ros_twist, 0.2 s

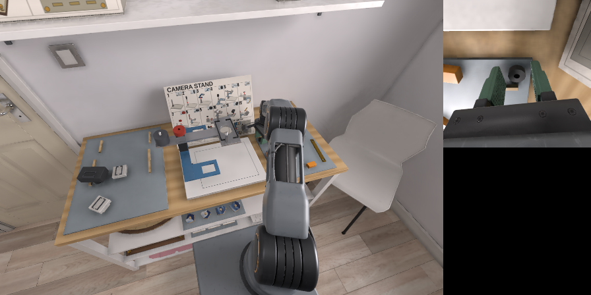R 601 -221 26, 0 1 -100, 98 18 0, 41. Base. Head -15 50. Camera 15 146 737, 62 -17 -77, -26 -97 0

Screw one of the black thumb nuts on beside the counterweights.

twist: {linear: {x: -0.001, y: 0.000, z: -0.019}, angular: {x: 0.00, y: 0.00, z: 0.00}}
gripper: {position: 0.041}
cmd_vel: {linear: {x: 0.000, y: 0.000}, angular: {z: 0.00}}
head: {pan: 0.00, tilt: 0.00}
